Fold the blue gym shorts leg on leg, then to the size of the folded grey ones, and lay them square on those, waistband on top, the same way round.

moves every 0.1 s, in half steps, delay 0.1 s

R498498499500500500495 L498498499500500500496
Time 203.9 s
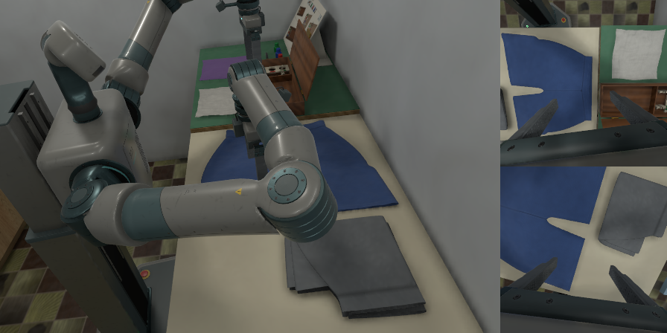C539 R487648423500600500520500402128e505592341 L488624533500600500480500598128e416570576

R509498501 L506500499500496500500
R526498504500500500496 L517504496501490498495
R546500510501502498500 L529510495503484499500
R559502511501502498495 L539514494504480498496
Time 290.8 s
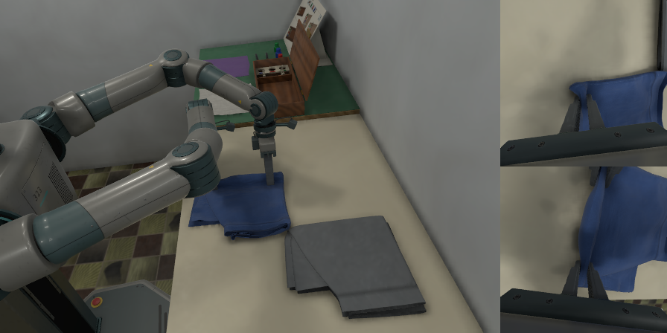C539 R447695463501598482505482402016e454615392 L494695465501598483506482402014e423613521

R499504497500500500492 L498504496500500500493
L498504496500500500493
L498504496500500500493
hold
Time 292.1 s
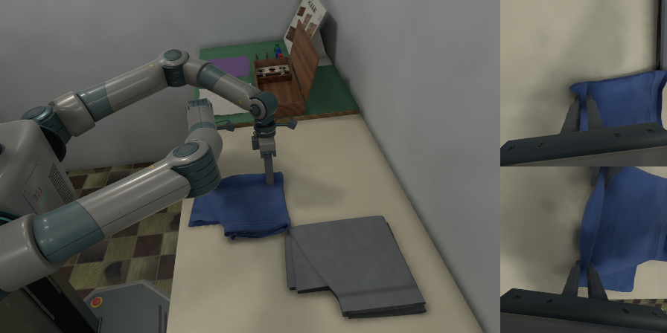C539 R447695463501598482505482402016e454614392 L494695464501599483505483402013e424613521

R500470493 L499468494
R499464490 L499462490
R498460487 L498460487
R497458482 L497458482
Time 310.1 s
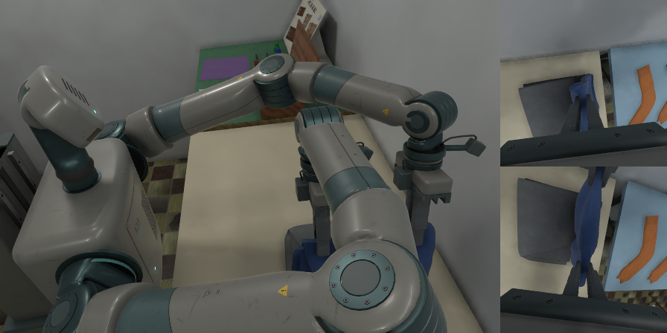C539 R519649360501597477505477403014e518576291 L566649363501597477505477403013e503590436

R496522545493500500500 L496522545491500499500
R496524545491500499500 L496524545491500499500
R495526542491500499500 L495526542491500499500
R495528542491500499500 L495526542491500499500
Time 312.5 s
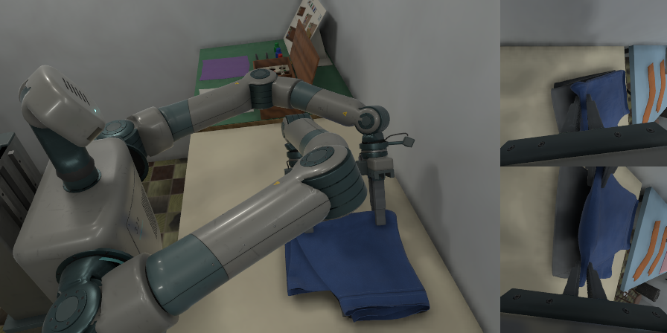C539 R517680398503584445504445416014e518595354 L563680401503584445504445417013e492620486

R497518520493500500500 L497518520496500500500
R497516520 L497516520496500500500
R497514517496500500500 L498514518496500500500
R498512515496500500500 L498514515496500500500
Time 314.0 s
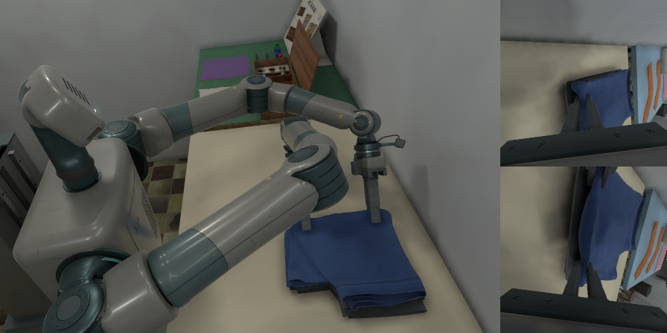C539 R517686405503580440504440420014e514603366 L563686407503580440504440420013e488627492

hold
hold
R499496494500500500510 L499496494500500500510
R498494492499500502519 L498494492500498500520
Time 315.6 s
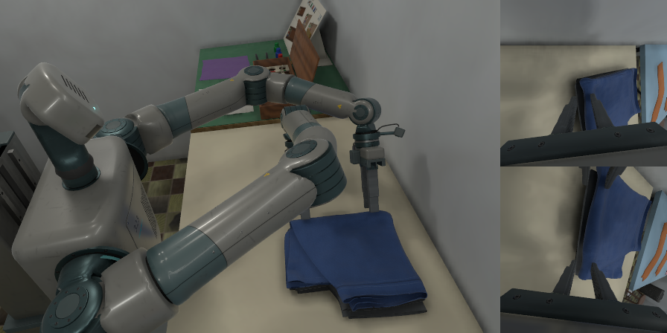C539 R516682414502586449504449414036e513601367 L563682416503586449505449414037e487620493

R493464538523500500500 L493464538523500500500
R491456534523500500514 L490456536525500501514
R488448530525500501500 L487448532527500502500
R486440527527500502518e506464468 L485440528527500502518
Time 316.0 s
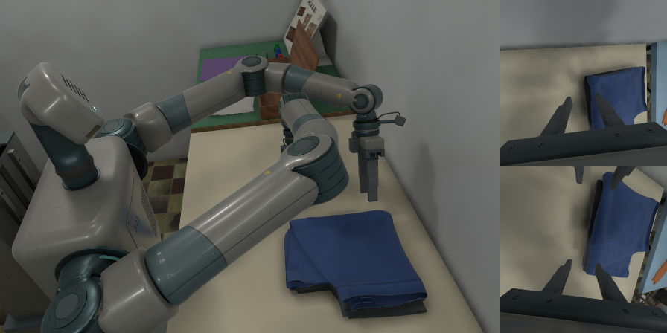C539 R515676421502592461505461408058e514597365 L562676424503592461505461408058e487613493

R484432526529500502500e506456459 L485432524529500502500
R483424520529500502520 L483422520529500502520
R481418516528500501500 L481416516528500501500
R481416512525500501517 L480414513525500501518
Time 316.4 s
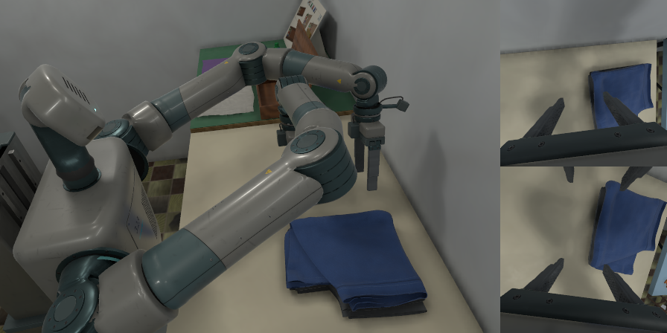C539 R513664426501597477505477403096e515589358 L559664428502597477506477403096e487602491

R482416510522500502500 L481416512525500501500e499432467
R481418507522500502514 L483418508522500502514e503434462
R483426504521500501500 L483426504522500502500
R486434500518500502500 L486434500518500502500
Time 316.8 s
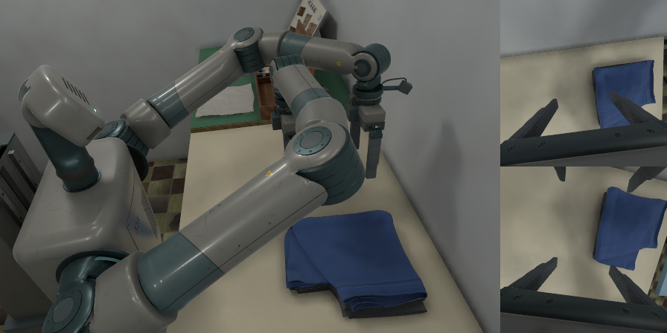C539 R510650428501600491505491401127e515582350 L556650431501600491506491401128e486589486

R488450500513500501500 L488448497513500501500
R491462499509500501500 L491462499509500501500
R494478499 L494478499
hold
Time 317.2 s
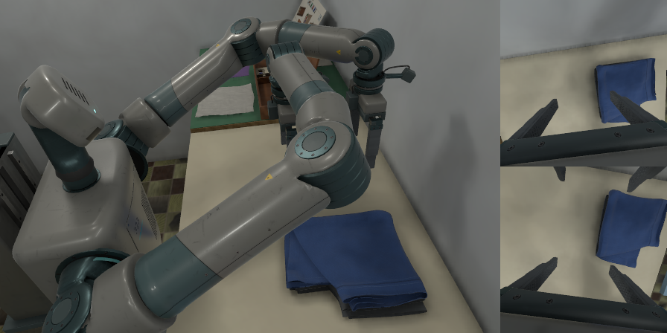C539 R508641428500600499505499400127e515578344 L555641431500600499506499400128e486582482

R498496499502500501500
L498498499
hold
R498498496
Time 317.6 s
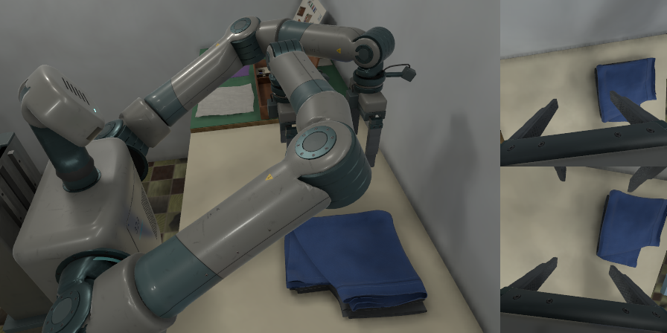C539 R508641428500600500505500400127e515577344 L555641431500600500506500400128e486581481

hold
hold
hold
hold
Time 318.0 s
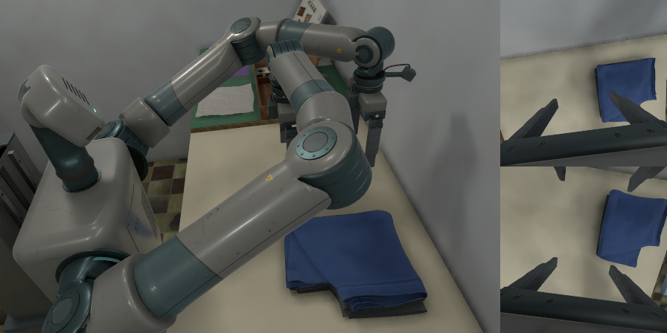C539 R508641428500600500505500400127e515577344 L555641431500600500506500400128e486581481

hold
hold
hold
hold
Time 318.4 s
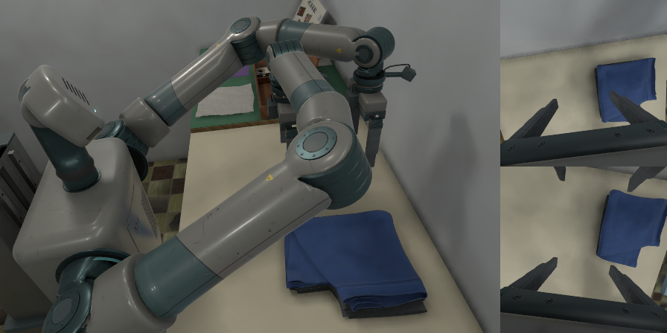C539 R508641428500600500505500400127e515577344 L555641431500600500506500400128e486581481

done
